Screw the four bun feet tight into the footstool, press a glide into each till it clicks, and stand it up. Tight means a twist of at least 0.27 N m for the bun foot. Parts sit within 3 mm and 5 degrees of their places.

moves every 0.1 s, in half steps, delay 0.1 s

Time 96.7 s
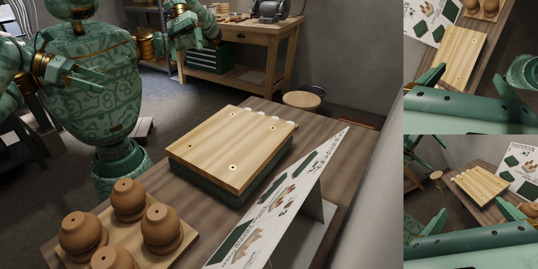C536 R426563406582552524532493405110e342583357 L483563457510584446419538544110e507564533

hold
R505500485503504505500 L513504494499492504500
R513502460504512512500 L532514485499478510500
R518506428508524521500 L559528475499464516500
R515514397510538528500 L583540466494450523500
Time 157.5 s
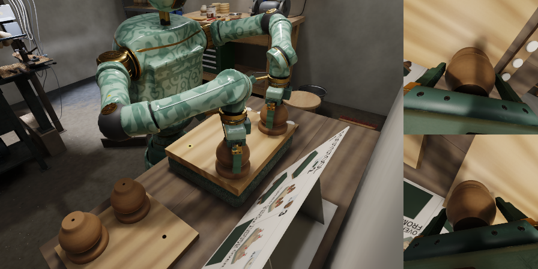C536 R516615378500600500493500600110e445573370 L556615429499600501544500590110e567548499

R499494502500498500500 L498494499500498500500
R497484501500494500500 L498486499500490500500
R497466501500488500500 L497474501500480500500
R497442501500478500500 L499454502500464500500
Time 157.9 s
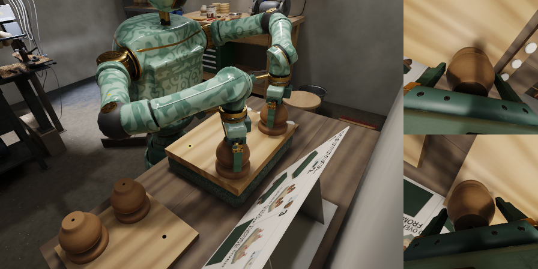C536 R516611378500600500489500599110e445571370 L556612428499600501537500593110e566547499

R494422500500466500500 L499436502500448500500
R478410497500454500500 L499422504498436499500
R455416489498446499500 L503420511497428501500
R420448480498446499500 L512434527494424506500
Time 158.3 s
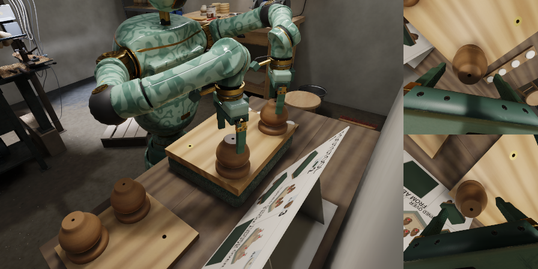C536 R511593376501600500457500590110e441557369 L557596430499600499490501600110e565539502

R396484472499448502500 L522456543489424509500e531504571
R386506469499450502500 L531476561484426511500e542520596
R387516471499452502500 L539490572479426512500
R389528472499452502500 L541492575477426513500
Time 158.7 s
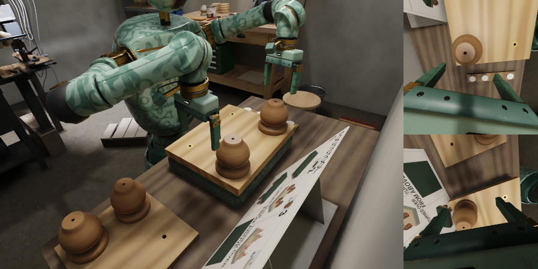C536 R487593370500600500426501567110e417557366 L564590442495599485437509577110e573542522

R392536471500452500500 L541492575479428514500
R392542471501452503500 L543494575479428514500
R392544471499452502500 L544494576479428514500
R393544473499452502500 L546492578479426514500
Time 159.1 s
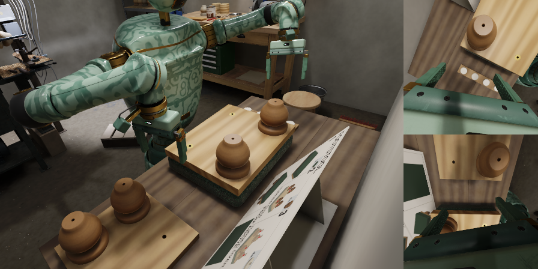C536 R464602364501600500406501535110e393561372 L573588458499594466405510530110e576550548

R399542475499454502500 L541492573479430512500
R411536475500460500500 L538494563482440511500
R431528479500468500500 L531496552486452510500
R452518486499478502500 L522496537491466508500
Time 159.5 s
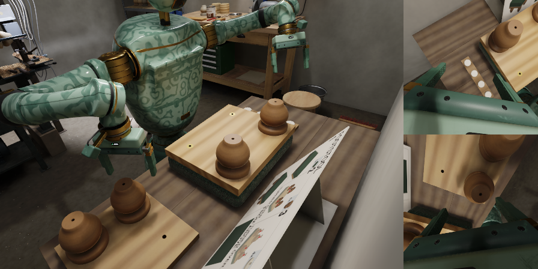C536 R445609359501600501400501508110e378564379 L581587471509589455401504487110e572555564

R471512492499488502500 L512498521495480503500
R487506496498494499500 L507500511497490501500
R494502498
hold
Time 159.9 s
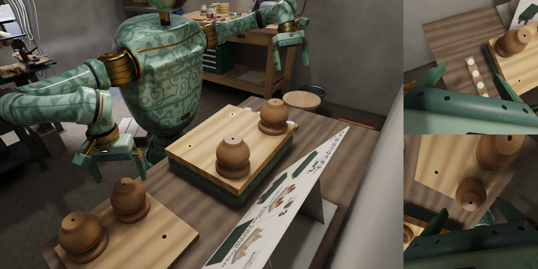C536 R440611358501600500400501499110e372565383 L584587475513587453404500473110e570557571

hold
hold
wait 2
R500518500
R501538498
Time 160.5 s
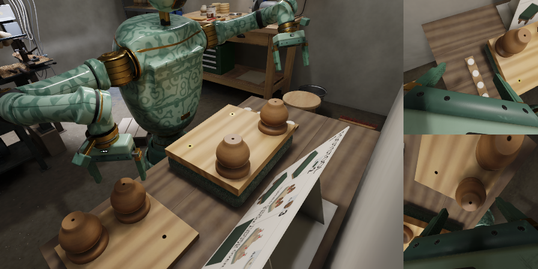C536 R440612358500600500400500499110e372565383 L584587475513587453404500474110e570557571

R501556498502500501500
R501566498
R500566500
R499554502
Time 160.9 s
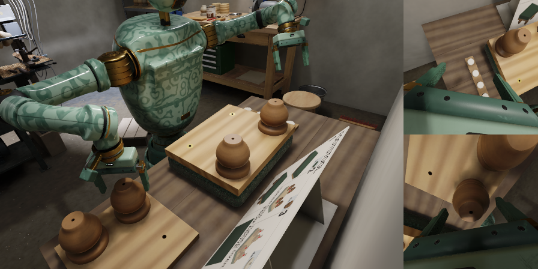C536 R440625357500600501400500499110e373566383 L584587475513587453404500474110e570557571

R500536500
R500522500
R498512499
hold
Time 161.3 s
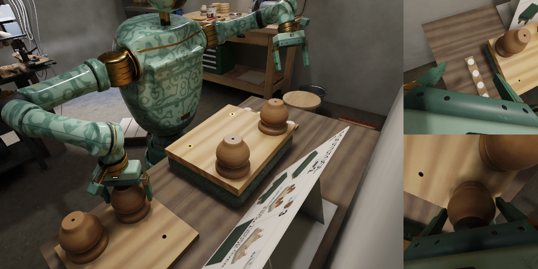C536 R440633357500600501400500499110e373566383 L584587475513587453404500474110e570557571

R500498500
hold
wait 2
R499498502500500500460
R499500502500500500460
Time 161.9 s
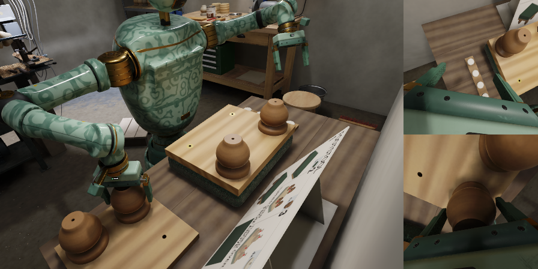C536 R440633357500600500400500499110e373566383 L584587475513587453404500474110e570557571

R500500500500500500460
R500500500500500500490
R500496500500500500490
R498490499500500500490
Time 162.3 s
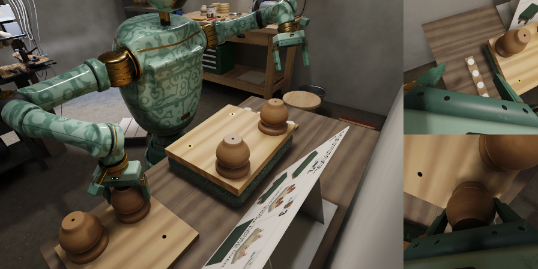C536 R440633357500600501400500499096e373566383 L584587475513587453404500474110e570557571

R498474499498498499500 L499498502
R499456502498494499500
R499428502500476500500
R499398502499446502500
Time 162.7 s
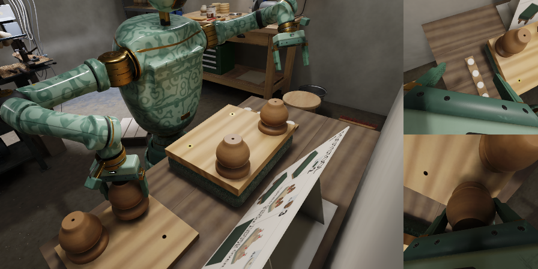C536 R440623357500600500400500490096e372565383 L584587475513587453404500474110e570557571

R508386509499426502500
R522394522500416500500
R545420542500414500500
R569456565500420500500
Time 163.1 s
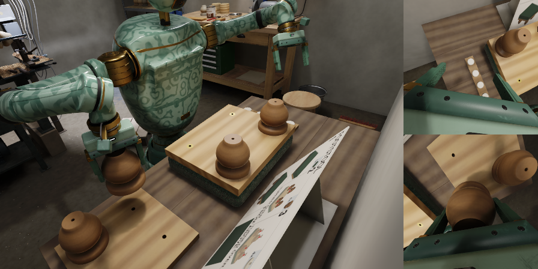C536 R443603360500600500419500442096e375564382 L584587475513587453404500474110e570557571

R584482578500428500500e569488457
R589496582500432500500e581484459
R588502584500434500500
R585504587500436500500
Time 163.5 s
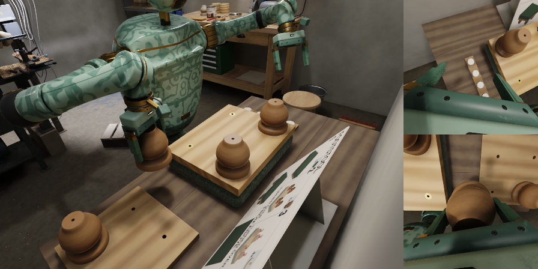C536 R465600379499600499467499406096e395561371 L584587475513588453404500473110e570557571

R584504589500436500500
R584504591503434499500
R581504592503434499500
R578504595500436500500
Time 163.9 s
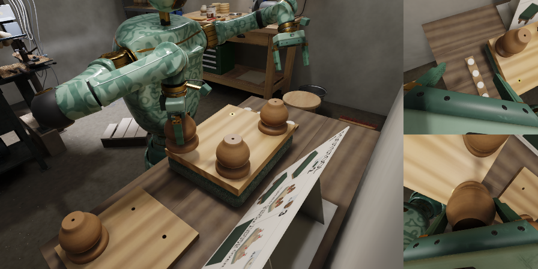C536 R483602398499600500516500401096e420559366 L584587475513588453404500474110e570557571

R577504597500436500500
R575502598503436499500
R573502598503436499500
R572504600501436498500
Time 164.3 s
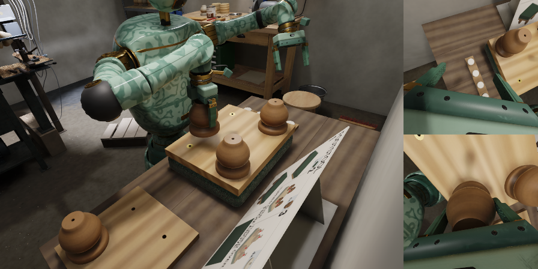C536 R500603419499600500560500420096e448557371 L584587475513588453404500473110e570557571

R568504594501440498500
R560502581501448498500
R544502563501460498500
R528500543501472498500
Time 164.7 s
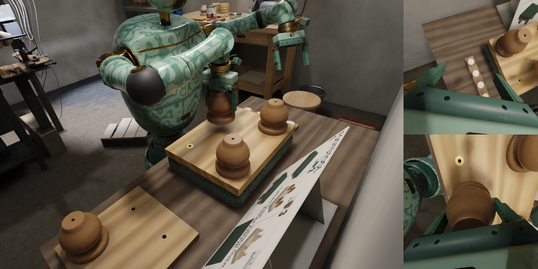C536 R513604436500600499586500449096e467554381 L584587475513588453404500474110e570557571

R517498525503484499500
R509498511502492501500
R503498505
hold
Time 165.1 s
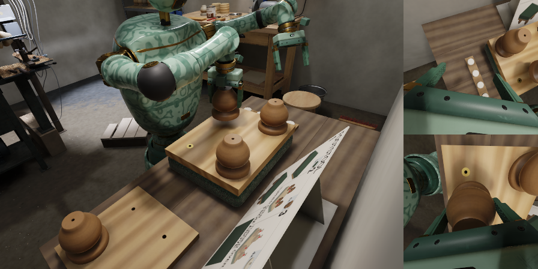C536 R516604440500600500590500456096e470554384 L584587475513587453404500474110e570557571

hold
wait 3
R506500515
R513502530
R522506547
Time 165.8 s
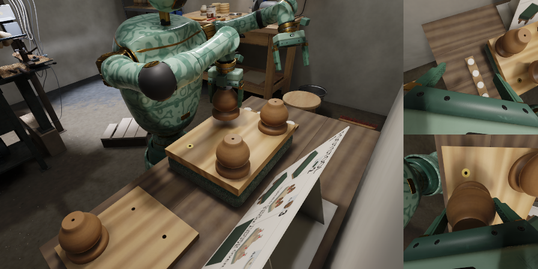C536 R517605442500600500590500456096e473554386 L584587475513588453404500474110e570557571

R527508559
R525512557
R522514547
R512514527501500498500
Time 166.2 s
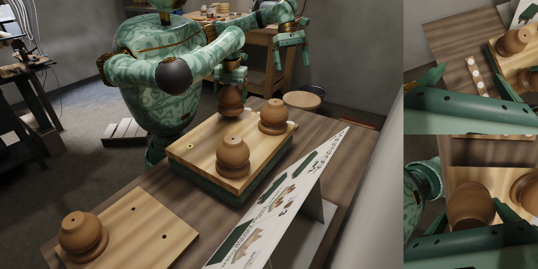C536 R522607452499600500590500456096e481555393 L584587475513587453404500474110e570557571

R503510509
hold
hold
hold
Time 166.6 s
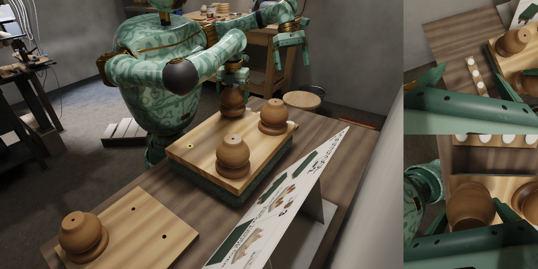C536 R524610456500600500590500456096e483557396 L584587475513587453404500474110e570557571

hold
R498502499
R498506499
R498508499
R499508502
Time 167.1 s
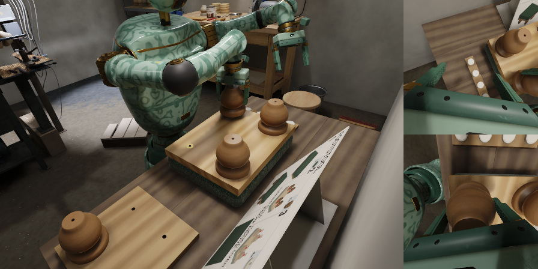C536 R524611456500600500590500456096e483558396 L584587475513587453404500474110e570557571

R499508502
R498508499
R498508499
R498508499
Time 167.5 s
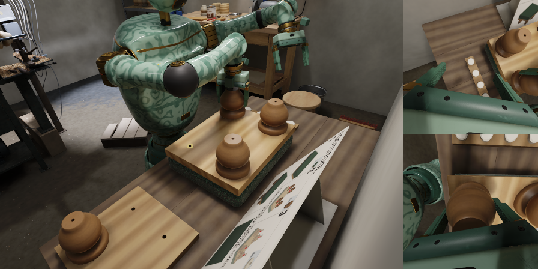C536 R524613456500600500590500456097e483559396 L584587475513587453404500474110e570557571

R498496499
hold
hold
hold
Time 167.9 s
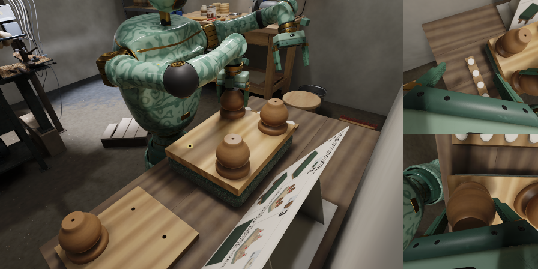C536 R524613456500600500590500456096e483559396 L584587475513587453404500474110e570557571

hold
hold
R498498499498500499514
hold
hold
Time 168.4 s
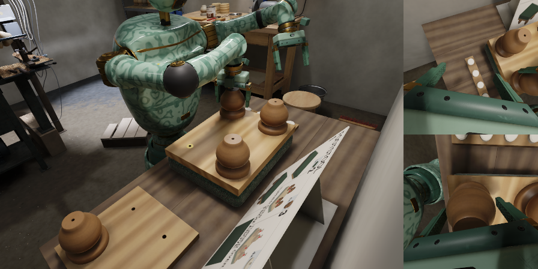C536 R524613456500600500590500456110e483559396 L584587475513587453404500474110e570557571

R500500500
R500496500
R499484502500504500500
R497466501500510500500
R497442501500518500500
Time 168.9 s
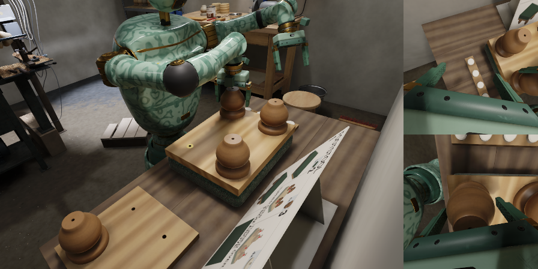C536 R524611456500600500589500454110e483557396 L584587475513587453404500474110e570557571

R496422494500526500500
R483408480500534500500
R468418456500538500500
R450456427500538500500
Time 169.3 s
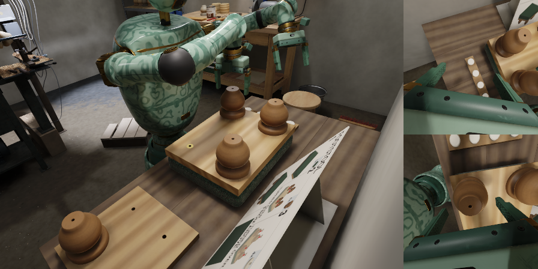C536 R522593452500600500577500436110e478546393 L584587475513587453404500474110e570557571

R436488405500538500500e422510424
R430502399500538500500e410522422
R430504399499536502500
R430504399499536502500
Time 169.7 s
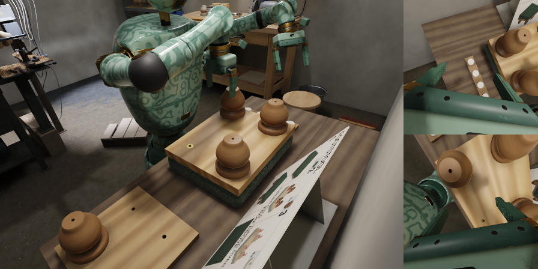C536 R508590432501600500555500417110e458549377 L584587475513587453404500474110e570557571

R428506398499536502500
R428506398499536502500
R428508400497536501500
R425510402497536501500
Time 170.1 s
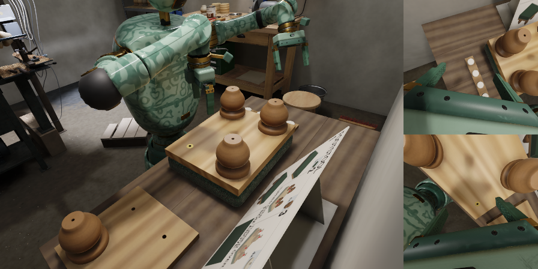C536 R492591410501600500530500405110e432552368 L584587475513587453404500474110e570557571

R424512403499536502500
R422516405499536502500
R421518409499536502500
R418520410499536502500
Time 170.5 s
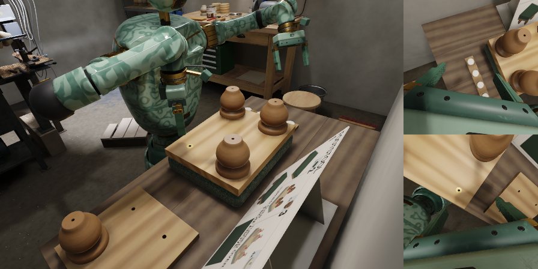C536 R476594389501600500503500400110e405556368 L584587475513587453404500474110e570557571

R418522412499536502500
R416526411499536502500
R415528413497536501500
R415528413497536501500
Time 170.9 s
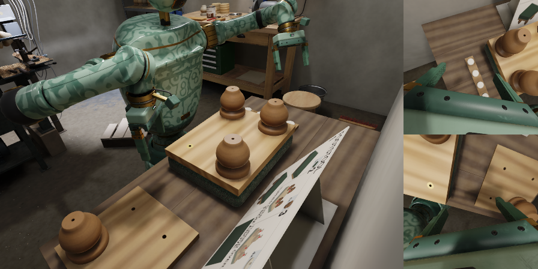C536 R457599370500600501475501403110e385561375 L584587475513587453404500474110e570557571

R414528415499536502500
R415528413499536502500
R415528413497536501500
R415528413497536501500
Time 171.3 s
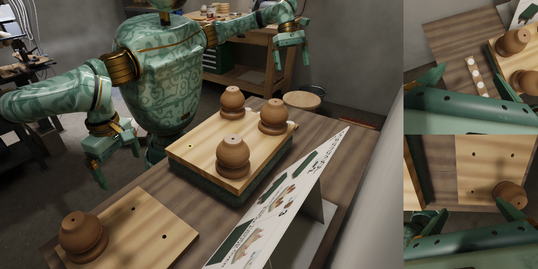C536 R439604352500600501450501414110e374564383 L584587475513587453404500474110e570557571

R418526418499534502500
R427522427499530502500
R442518441497524501500
R459514459497516501500
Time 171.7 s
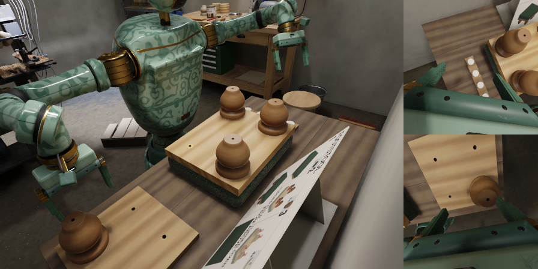C536 R424609337500600501432501427110e371565385 L584587475513587453404500474110e570557571

R474510477497510501500
R485506487
hold
hold
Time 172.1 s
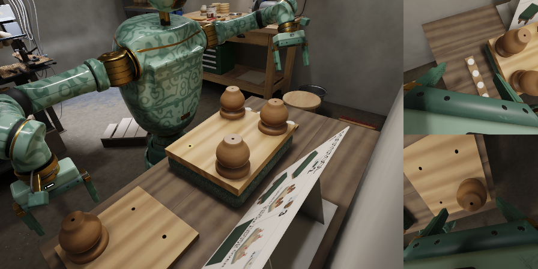C536 R417611331500600500426500433110e370565385 L584587475513587453404500474110e570557571

hold
hold
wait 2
R497518501
R497540501
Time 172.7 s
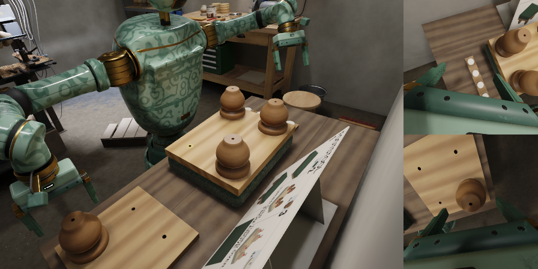C536 R417613331500600499426499433110e370565385 L584587475513587453404500474110e570557571

R499558502
R499568502e497512501 Le498500499
R499564502501502498500
R499554502
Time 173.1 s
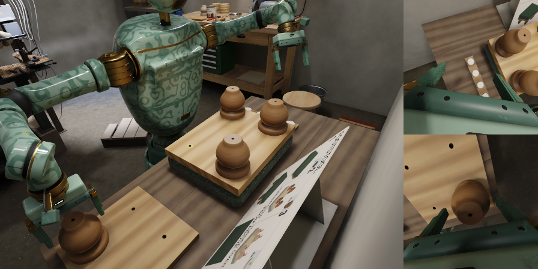C536 R417627331500600500426500433110e370567386 L584587475513588453404500474110e570557571

R499538502500500500500
R500522500
R500510500
hold
